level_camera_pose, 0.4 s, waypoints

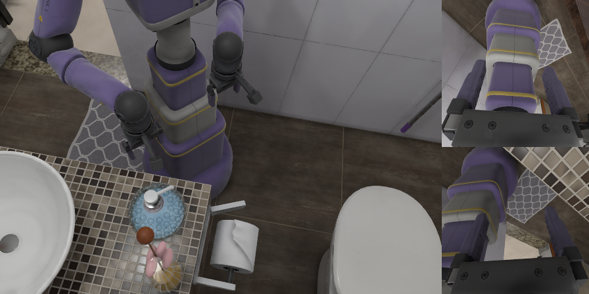R -154 765 375, 0 100 0, -82 0 -57, 68. L 37 745 519, 0 100 0, -82 0 -57, 68. Camera 1228, 3 90 44, 100 -4 0
R462691344500600500418500443068 L509686380500600500418500443068

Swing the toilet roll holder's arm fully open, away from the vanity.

R458693338511599489423502436056
